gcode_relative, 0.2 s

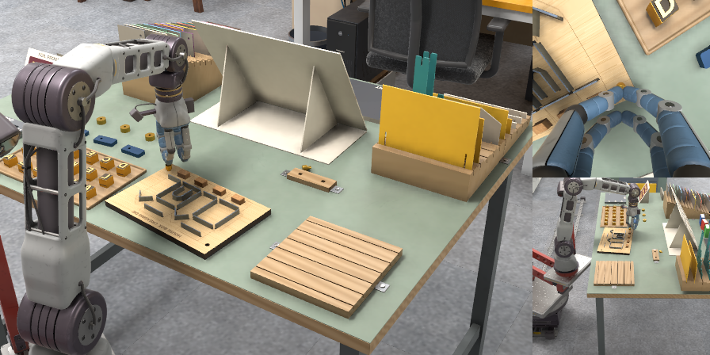R 675 283 888, 0 -1 -100, 10 99 -1, 0, tips 18 -4 146, 18 9 146, -18 6 147, -18 -6 147. Base. Camera 124 -1143 1758, 41 74 -53, 87 -50 -3

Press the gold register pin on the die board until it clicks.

G91 G1 X-1.0 Y0.0 Z-3.0
M100 (index) 0.0 1.1 -0.1
